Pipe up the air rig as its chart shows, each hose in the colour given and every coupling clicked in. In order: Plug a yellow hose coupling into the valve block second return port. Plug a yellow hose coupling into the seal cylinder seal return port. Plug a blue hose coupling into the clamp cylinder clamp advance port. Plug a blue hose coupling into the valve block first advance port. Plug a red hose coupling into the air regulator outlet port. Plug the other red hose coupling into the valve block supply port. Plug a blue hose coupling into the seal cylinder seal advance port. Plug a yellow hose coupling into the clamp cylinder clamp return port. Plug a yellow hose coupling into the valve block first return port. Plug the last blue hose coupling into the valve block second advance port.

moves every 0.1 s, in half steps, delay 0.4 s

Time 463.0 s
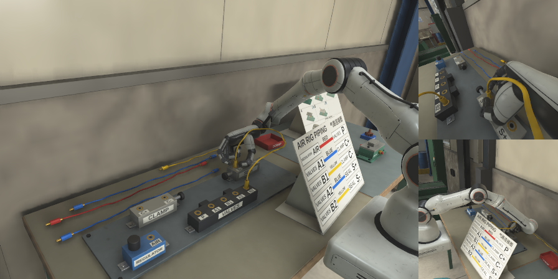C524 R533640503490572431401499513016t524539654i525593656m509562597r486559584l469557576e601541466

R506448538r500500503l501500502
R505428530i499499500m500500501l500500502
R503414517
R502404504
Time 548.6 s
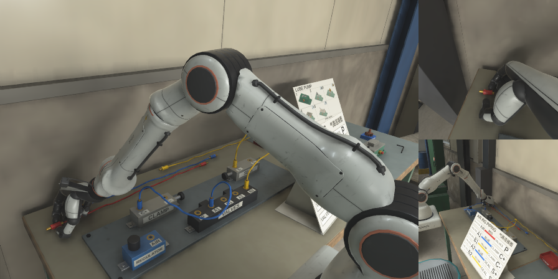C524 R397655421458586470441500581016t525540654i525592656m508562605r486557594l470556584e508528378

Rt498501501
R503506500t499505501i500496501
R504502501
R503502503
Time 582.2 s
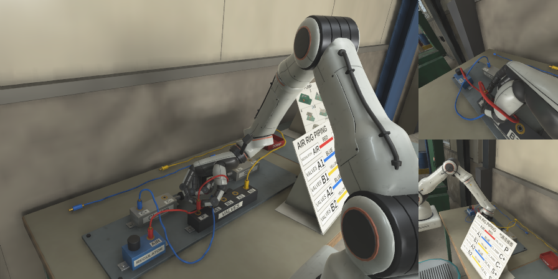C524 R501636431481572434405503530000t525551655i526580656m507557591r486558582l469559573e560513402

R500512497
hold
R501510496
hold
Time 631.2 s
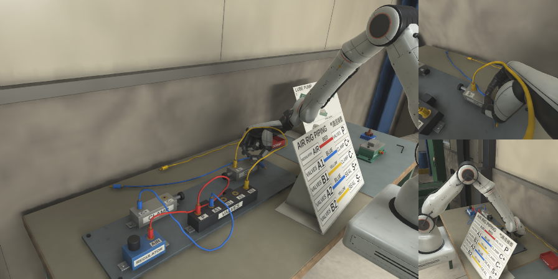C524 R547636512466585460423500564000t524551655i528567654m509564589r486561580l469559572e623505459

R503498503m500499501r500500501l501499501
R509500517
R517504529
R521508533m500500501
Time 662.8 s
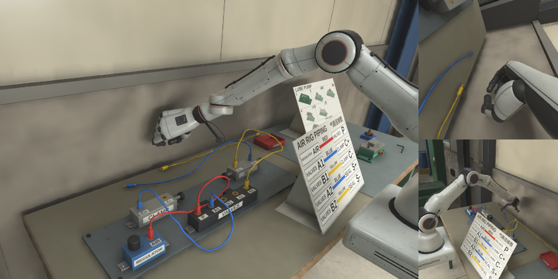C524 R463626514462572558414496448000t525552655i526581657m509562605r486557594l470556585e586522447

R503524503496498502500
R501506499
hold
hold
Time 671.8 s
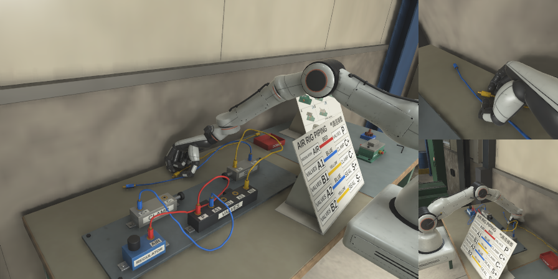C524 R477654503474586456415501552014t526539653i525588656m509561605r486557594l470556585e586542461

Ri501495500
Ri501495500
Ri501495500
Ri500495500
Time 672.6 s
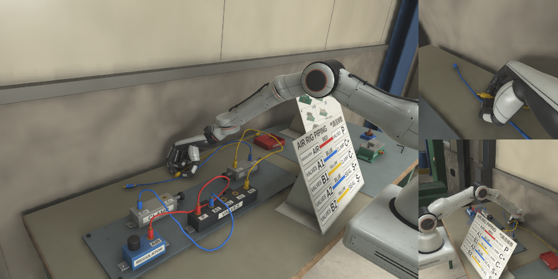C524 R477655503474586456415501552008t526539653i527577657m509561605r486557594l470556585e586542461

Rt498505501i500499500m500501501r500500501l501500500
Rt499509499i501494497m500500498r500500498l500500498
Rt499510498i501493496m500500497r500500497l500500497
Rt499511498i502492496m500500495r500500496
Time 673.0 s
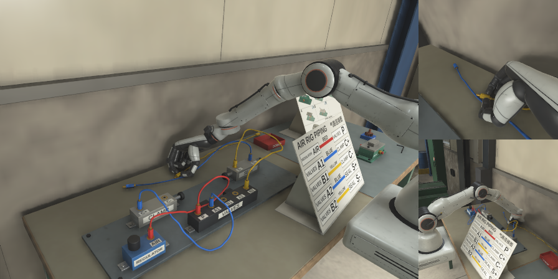C524 R477655503474586456415501552005t526541653i527573656m509561605r486557594l470556585e586542461

Ri502491495m500500496r500501496l501501497
Rt499512497i501490495m500500497l500501497
Rt499513497i500489494m500500497r500501497
hold
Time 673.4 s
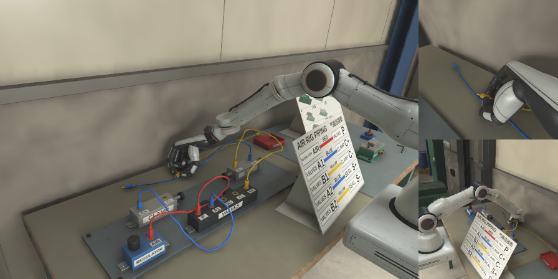C524 R477654503474586456415501552002t527543654i527572656m509562602r486557590l470556582e586542461

Rt499514496i502488493l501500499
Rt500515495i503487492m500500499r500501499
Rt499516495m499494497
Rm498496495
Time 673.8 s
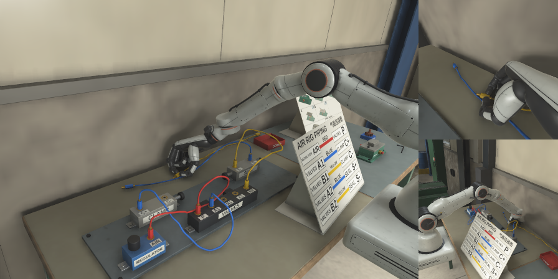C524 R476654503474586456415501552002t526544654i527572657m509562597r486558587l469557578e586542461

Rm498497495l500500499
hold
hold
hold
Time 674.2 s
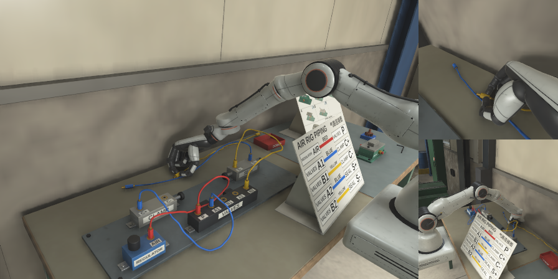C524 R476654503474586456415501552000t526544655i527572657m509559595r486559586l470557578e586542461

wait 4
R503484497502500504500
R503454494505496507500
R498420490513488509500
R495400485519478509500
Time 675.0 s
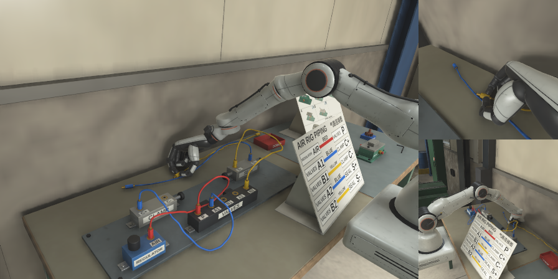C524 R476654503474586456415501552000t526544655i527572657m507557591r486559585l470557577e586542461

R495404479522472509500
R495416476524470509500
R495430473523470508500
R496436472522468509500
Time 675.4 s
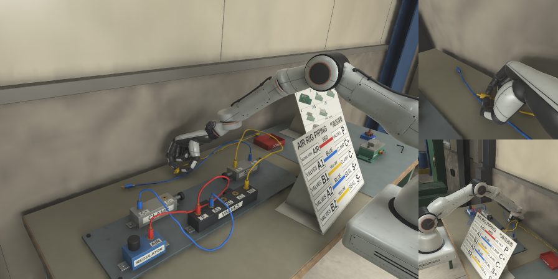C524 R476646502472587459413495549000t525545655i527573658m507557591r486559585l470557577e587535459

R497446470522468509500
R500452467520470510500
R500460465519470509500
R500462467519470509500
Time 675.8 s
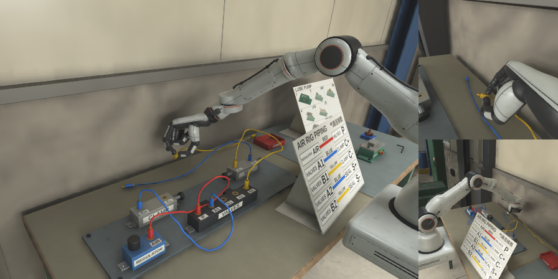C524 R475628498474591469406482528000t525545655i527573658m507557591r486559585l470557577e590524454

R500468467520470510500
R500470467520470510500
R501474466519468509500
R500474467519468512500
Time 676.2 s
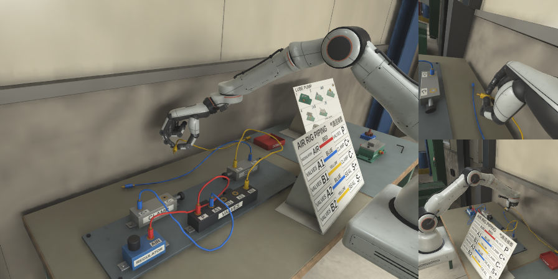C524 R474618492473594479404473502000t525545655i527573658m507557591r486559585l470557577e592518451

R502478469519470512500
R503480467519470512500
R503480467519470512500
R503482467518472513500
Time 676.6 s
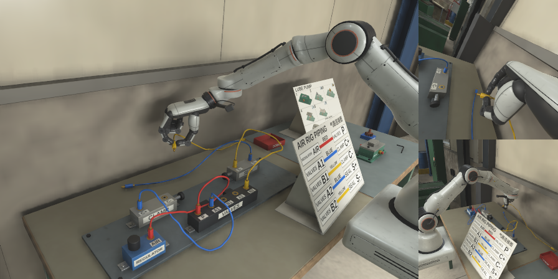C524 R473612485470595488409468475000t525545655i527573658m507557591r486559585l470557577e593515448

R503484464518470513500
R504486466518470513500
R503486467519470515500
R504488469519470515500
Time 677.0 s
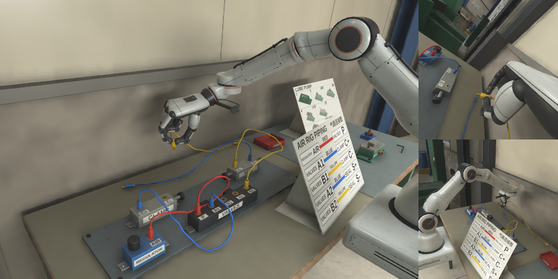C524 R473607479463593495420465451000t525545655i527573658m507557591r486559585l470557577e594513446

R504490469518470513500
R504492469518472513500
R504492469518470516500
R504494469518470516500
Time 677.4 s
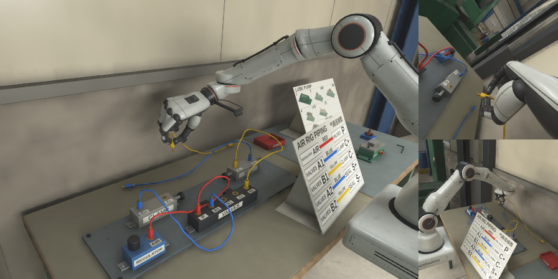C524 R472604472454589499437467430000t525545656i527573658m507557591r486559585l470557577e594511443

R504498472518472516500
R506500470516472518500
R506502470516470518500
R506506470515470516500
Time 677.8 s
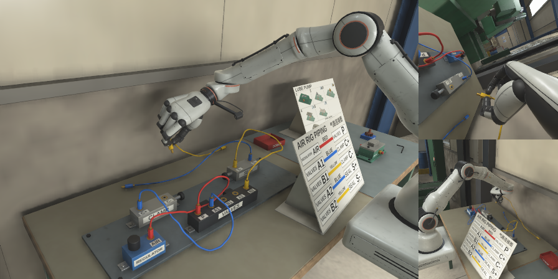C524 R472602464442582500461473412000t525545656i527573658m507557591r486559585l470557577e593510441

R506512470513470518500
R504518472514472521500
R504524472514472521500
R504530472514472521500
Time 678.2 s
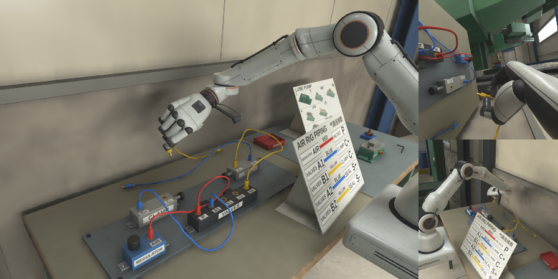C524 R472602458433574498481481404000t525545656i527573658m507557591r486559585l470557577e593510441

R506544473512472522500
R507558474508474521500
R507556487503484514500
R504548496500494508500
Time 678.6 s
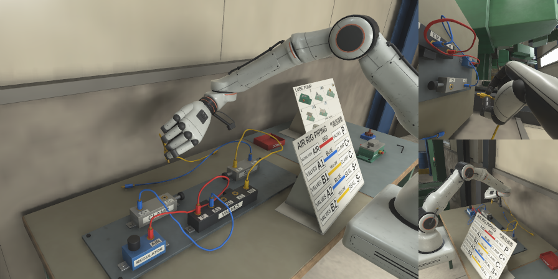C524 R472606450423563489508492401000t525545656i527573658m507557591r486559585l470557577e590513441

R504528501
hold
hold
hold
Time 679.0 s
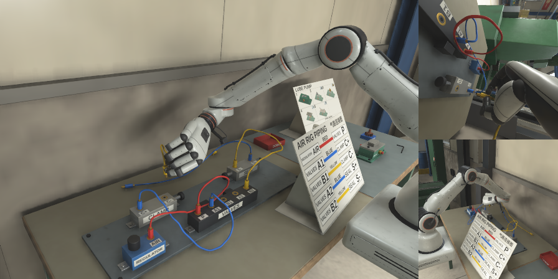C524 R472616446418554481523500403000t525545656i527573658m507557591r486559585l470557577e586519443

hold
hold
hold
hold
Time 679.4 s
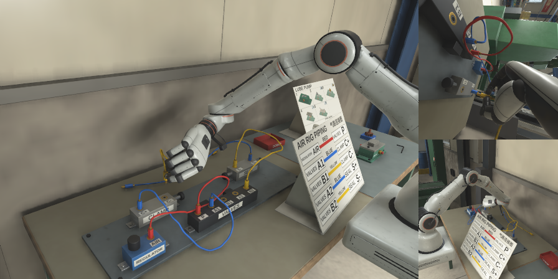C524 R473620446417553480523500403000t525545656i527573658m507557591r486559585l470557577e585521444

R500516497
R498534496
R497546494499500501500
R497540494
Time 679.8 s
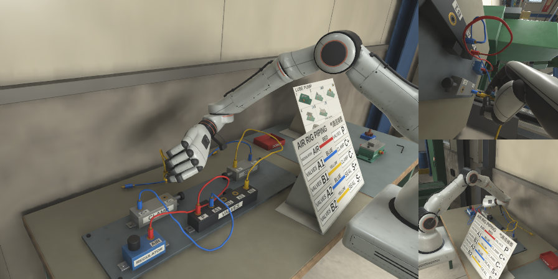C524 R473620446417553480523500403000t525545656i527573658m507557591r486559585l470557577e585521444

R501532496499500501500
R501518499
R503512500
R503512500
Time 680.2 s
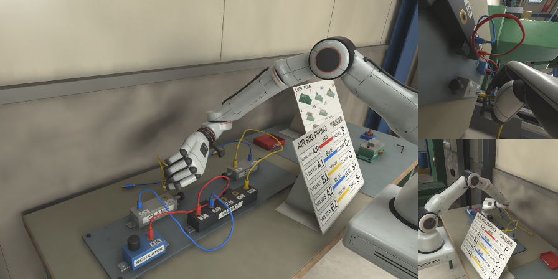C524 R471628445417552480523499403000t525545656i527573658m507557591r486559585l470557577e583525445

R503514500500502500500
R503512500
R503506500
hold
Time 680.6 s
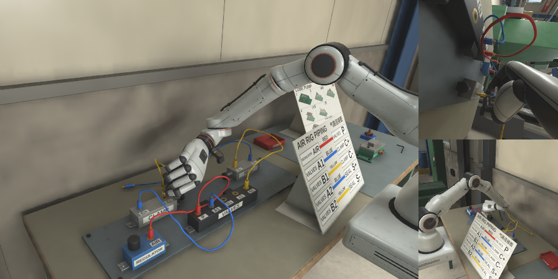C524 R471633445417552479523499403000t525545656i527573658m507557591r486559585l470557577e581529446

hold
hold
hold
hold
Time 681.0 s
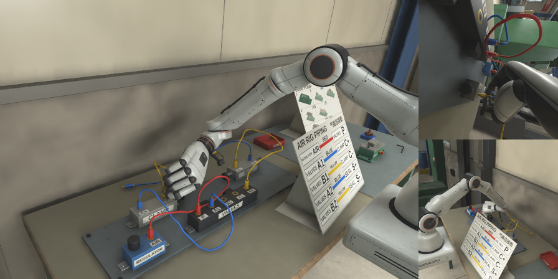C524 R471635445417552480522499403000t524545656i527573658m507557591r486559585l470557577e580530447

hold
R503508500493500499500
R503514500487500499500
R503520500484500496500
R501520499486500495500
R499522499487500491500
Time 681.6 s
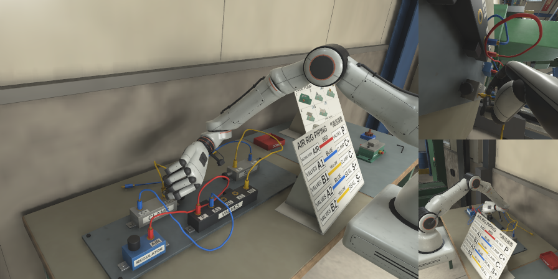C524 R471635445417552480522498403000t524545656i527573658m507557591r486559585l470557577e580530447

R499520499487500491500
R503520497487500502500
R506522497491500513500
R505520494501498514500
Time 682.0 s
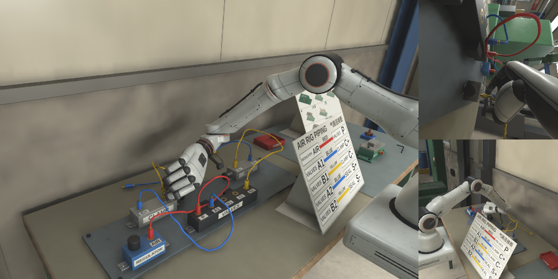C524 R471636445418552475522488403000t520546655i526574658m507557591r486559585l470557577e579536449

R505516491510498507500
R502512491508500497500
R501510493500500489500
hold
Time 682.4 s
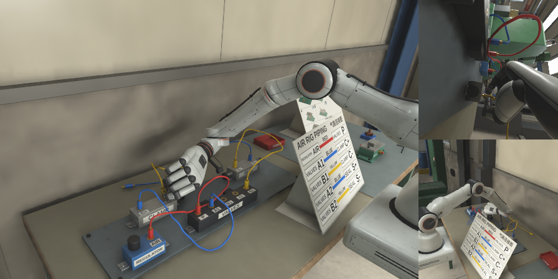C524 R471638446417548472523483404000t520546654i526574658m507557591r486559585l470557577e578540451

R501512496
hold
hold
R503504494503500500500
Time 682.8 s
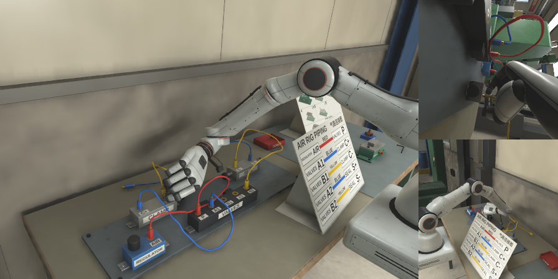C524 R471638445418551474523487404000t520546654i526574658m507557591r486559585l470557577e578538450

R504498493510500501500
R505492494511500502500
R504490496511500502500
R504490498
R504492498
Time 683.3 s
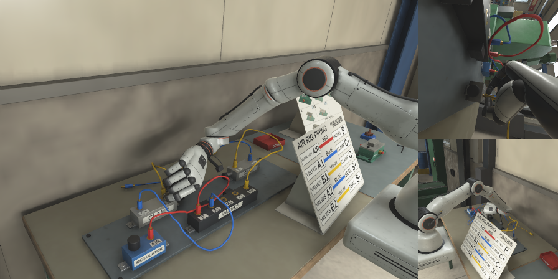C524 R471638445418551474523488403000t520546655i526574658m507557591r486559585l470557577e578538450

hold
R504494498501500501500
hold
hold
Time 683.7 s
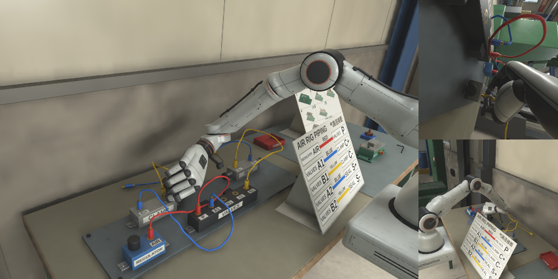C524 R471637445417552478523496403000t523545655i527573658m507557591r486559585l470557577e579533448

hold
R504498498
R503504500
R503508500
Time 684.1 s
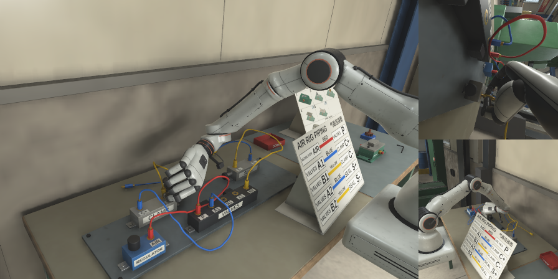C524 R471637445417551478523496403000t523545655i527573658m507557591r486559585l470557577e580533448

R504512498
hold
hold
R503506497t503511496i502489493
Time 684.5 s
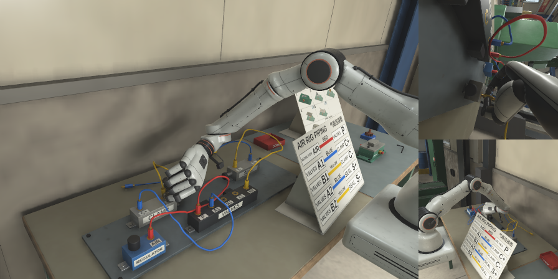C524 R471637445417551478523497403000t522546655i527573658m507557591r486559585l470557577e579533448

R503502497501500499500t501504499i501496498
Rt500499500i500501500
Rt500498500
Rt500498500i499502501
Rt501498500i500503501
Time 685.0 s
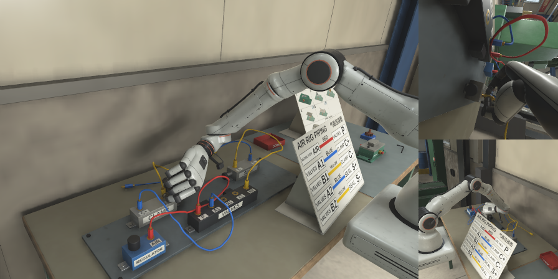C524 R471638445417551479523497403000t522546655i526573658m507557591r486559585l470557577e579533448

Rt501495500i499508500m500500502r500500501l500500501
R503496500t502493500i499513499m501501505r500498504l501499503
R497488506504500501500t502495499i499510498m501503509r500498505l501499506
R493482510506500503500t502501500m501503510r500498504
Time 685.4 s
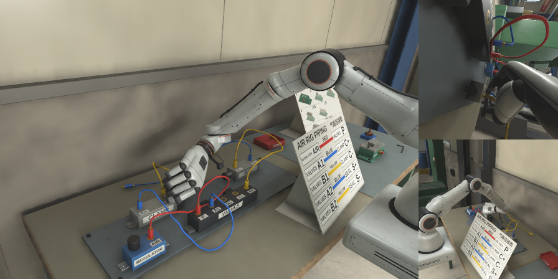C524 R471638445417552479523497403001t521543655i526575658m507557591r486559585l470557577e579533448

R496486507504500501500t501504500m501502508r500500503
R500494503t501506500m500502505r500500503l500500502
Rt501505500
Rt500505500m500501502
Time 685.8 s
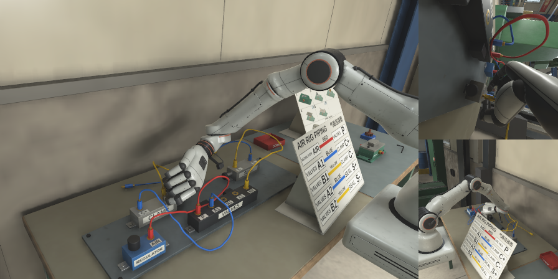C524 R471638445417552480523498403014t523537655i525587657m508559596r486557589l470556580e579533448

Rt500502500i500497500
Rt500504500i500495500
Ri500495500
Rt500504500i501494500
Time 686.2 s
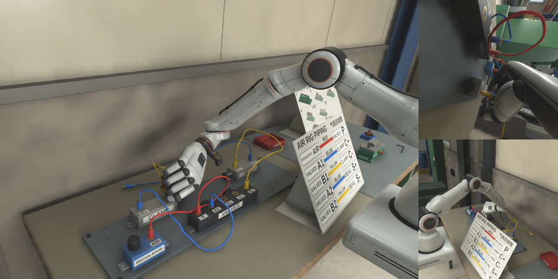C524 R470636446417552480523500403010t525543655i525588657m509561604r486557593l470556584e580532447

Rt500503500i501494500
Rt500499500i501494500
Rt500502498i500496497
Rt501512494i502489493m500500496r499501497l500500497
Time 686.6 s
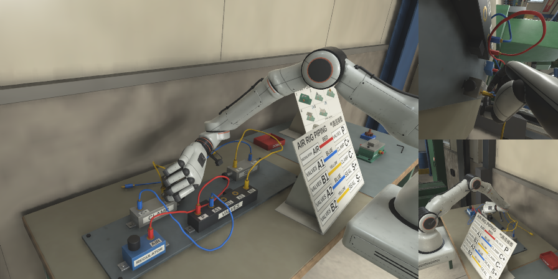C524 R470636446417552481523500403005t525547655i525584657m509561605r486557593l470556584e580532447

Rt502521489i503482488m500499495r500500496l501500496
Rt503523489i504480488r500500496l501501496
Ri502478487m500500495r500500496l501501496
R502506504491500495500m500500495r500500496
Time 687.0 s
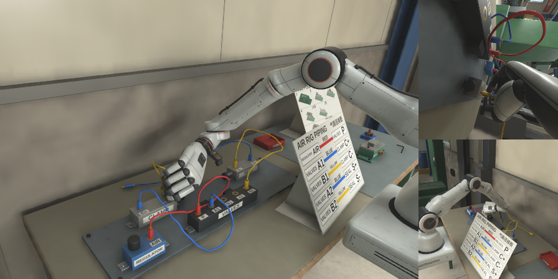C524 R470636446417552480523500403002t525547655i526579657m509561605r486557593l470556584e580532447

R500512503483500489500t504521489m500500496r500501496l500501497
R500518503480500490500i503479487m500500496r500501496l500501497
R499522501478500491500m500500496r499501496l500501497
R499524499481500488500t505521489m500500496r499501496l500501497
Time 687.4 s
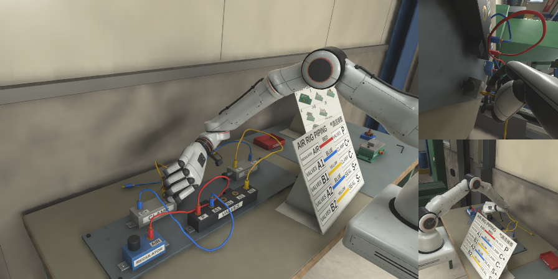C524 R470636446417552480523499403000t524551654i527579656m509561598r486557587l470557579e579533448

R499526499485500486500t505521490m500501497l500501497
R501530499486498503500
R506532497487498520500m500502498r500502499
R507530495498500520500
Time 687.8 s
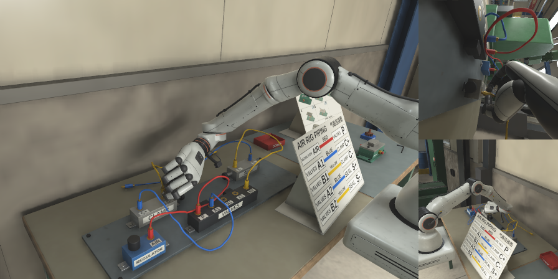C524 R470637447421555473522485404000t522551653i527579656m509561594r486558583l470558575e578540450

R504524493512500508500
R498522493514498488500m500501499r499502499
R495520493508498477500
R497520494499500486500
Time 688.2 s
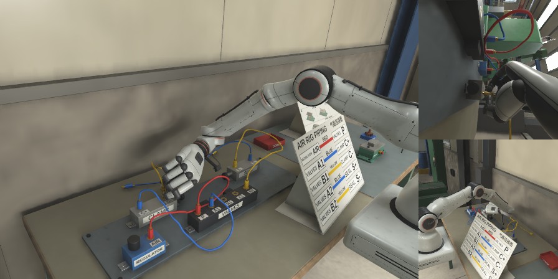C524 R470638447420550468523477406000t519552652i527580656m509562590r486559580l469559573e577546453

R500522497492500503500
hold
hold
hold
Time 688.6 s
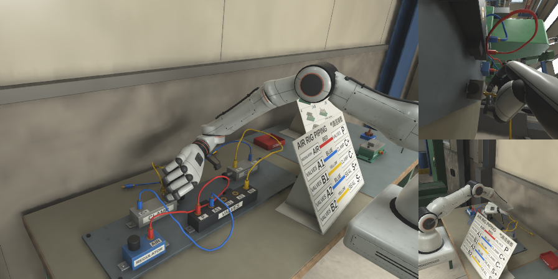C524 R470638447422556471523483404000t519552652i527580656m509564589r485561580l469559572e577542451

R501510496507500501500
R503502494516500504500
R503496494520498505500
R503490497520498505500
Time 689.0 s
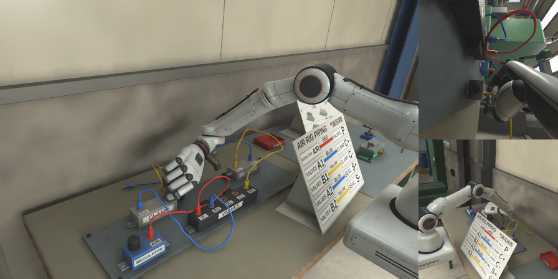C524 R470638447421554470523480405000t518552652i527580656m509564589r485561580l469559572e577544451

R503492497513500504500
hold
hold
hold
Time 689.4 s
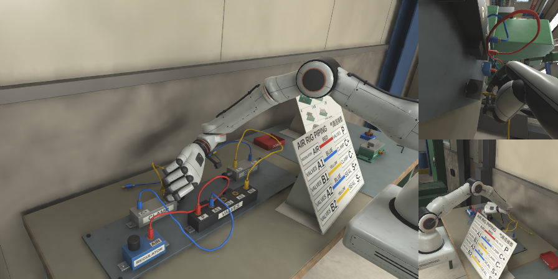C524 R470638446420555475524490403000t520552653i527579656m509564589r485561580l469559572e578538449

R501500501
R501504501
R503510500t504521489
R503514500
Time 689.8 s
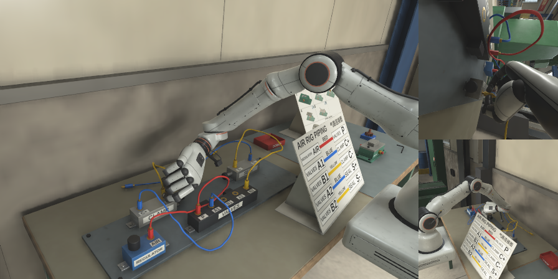C524 R470637446419555478524496403000t522552653i527579656m509564589r485561580l469559572e579535448

hold
hold
R503506500503500500500t504515493i502483490
R501502499t502505498i501494497
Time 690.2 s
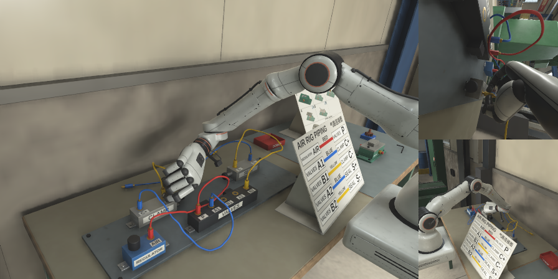C524 R470638446419554478524496403000t521552653i527579656m509564589r485561580l469559572e579535448

Rt500499500i497500500
Rt500498500i492502499
R500500500t500498500i497502499
Rt500498500i499502500
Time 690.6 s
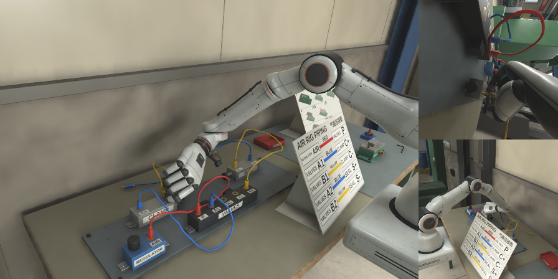C524 R470638446419555478524496403000t520552653i531580657m509564589r485561580l469559572e579535448

Rt501495501i499506500m500499503r500499502l500499502
R504498498501500501500t503494501i499507500m500499508r500500505
R504490498503500506500t504496501i499505500m500499508r500498505l501497507
R507484498505500507500t503500501i499501500m500500509r501496506l501499505
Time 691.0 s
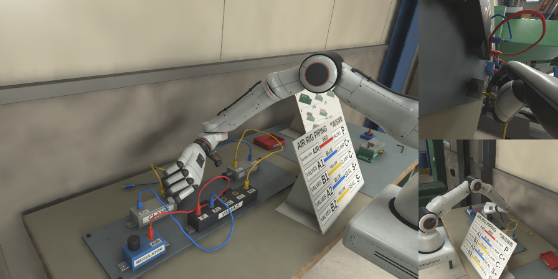C524 R470638447419555479523497403002t520549653i527582656m509564589r485561580l469559572e579535448

R506488500503500506500m500499508r501497506l501499503
Rm500499507r500498505l501498504
R503498500m500500503l501498504
Rm500500502r500500503
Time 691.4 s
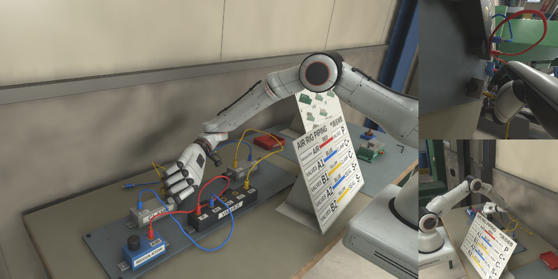C524 R470637446418553479524498403010t523544654i526588656m509563596r485560584l469557576e579534448

Rt500502500i500497500r500501503l500501503
Rt500505500i500495500
Ri500495500
Rt500499500i500495500
